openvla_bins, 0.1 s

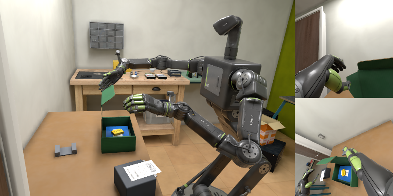R -171 -95 1166, 41 50 -76, -89 42 -21, 29, tips 56 104 74, 26 143 96, 4 153 102, -18 145 97, -40 123 85. L -75 39 853, -93 31 20, 36 63 69, 41, tips 15 -19 124, 21 -75 126, 4 -75 125, -12 -75 122, -28 -77 109. Base. Camera 547, 5 -95 -32

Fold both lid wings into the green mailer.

128 128 128 128 128 128 78 128 128 128 128 128 128 128 128 128 128 128 128 128 128 128 127 131 122 140 133 123 108 128 128 128 128 128 128 128 128 128 128 128 128 128 128 128 128 128 128
